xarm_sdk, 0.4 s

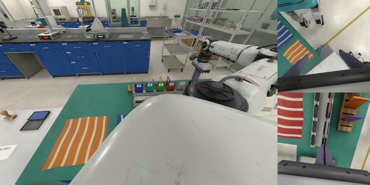R 32 -761 131, 0 0 -100, 53 -85 0, 3. L 405 173 338, 0 0 -100, 0 100 0, 128. Base. Head -62 42. Camera 109 -74 551, 35 -66 -67, -88 -47 0
right.set_servo_cartesian([32.3, -760.9, 131.1, -179.8, 0.0, 32.3])
right.set_gripper_position(19)
left.set_servo_cartesian([405.5, 172.7, 337.8, -179.9, 0.0, -179.9])
left.set_gripper_position(850)
base.move(0.0, 0.0, 0.0)
head.move(-62.0, 41.9)

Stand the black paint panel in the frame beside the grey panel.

right.set_servo_cartesian([32.3, -760.6, 131.1, -179.7, 0.0, 32.3])
right.set_gripper_position(119)
left.set_servo_cartesian([405.6, 172.8, 337.7, -179.9, 0.0, -179.9])
